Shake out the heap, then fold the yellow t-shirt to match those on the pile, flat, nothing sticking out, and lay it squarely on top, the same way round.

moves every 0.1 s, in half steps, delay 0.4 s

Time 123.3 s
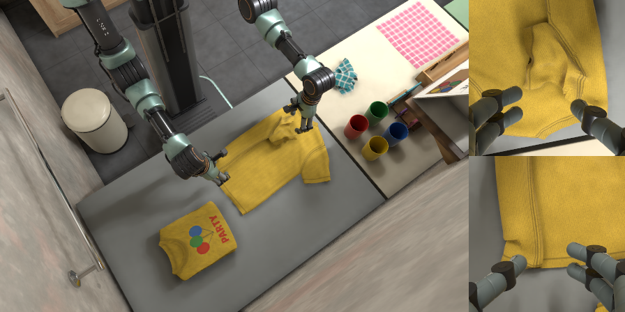C571 R493775333530593521556500417040t500471645i512528647m488528647e429714387 L560775377490599495467501594047t500532645i512468646m488468647e523713448

R498496503
hold
L497500505500498500500
L480510520504498501500
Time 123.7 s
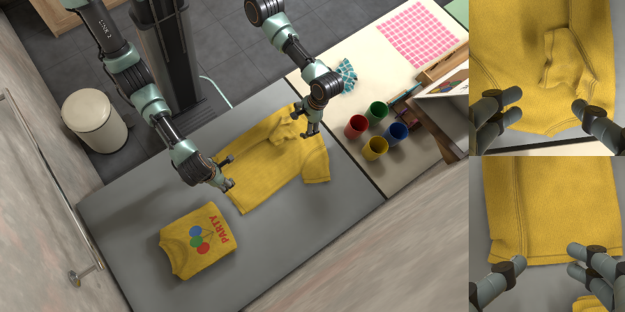C571 R496772328529594520556501417040t500471645i512528647m488528647e434711382 L563772372487599495460500592050t500534646i512467647m488467647e527710443

L459520540508498503500
L450524551509496501500
L451522549510496499500
L456520541510496499500
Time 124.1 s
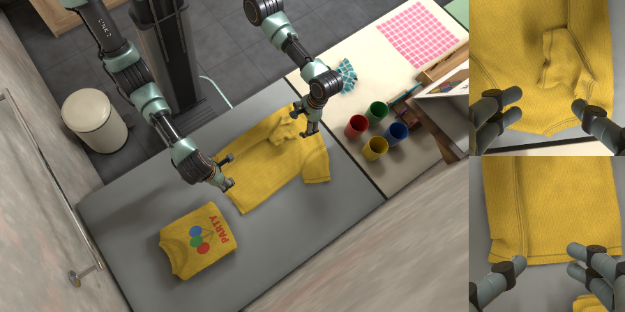C571 R496772328528594519556500417040t500471645i512528647m488528647e434711383 L562772373487599495459500591050t500534646i512467647m488467647e527711444

L462522535511496502500
L470522528511496502500
L477522523512496501500
L485520516512496501500
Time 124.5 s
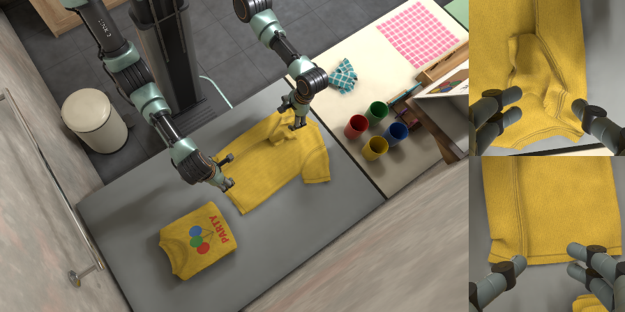C571 R496772328528594519556500417040t500471645i512528647m488528647e434711383 L552777383487599501457493590050t500534646i512467647m488467647e519714449

L488520511509496501500
L493518503504498501500
L498520499
L503518495
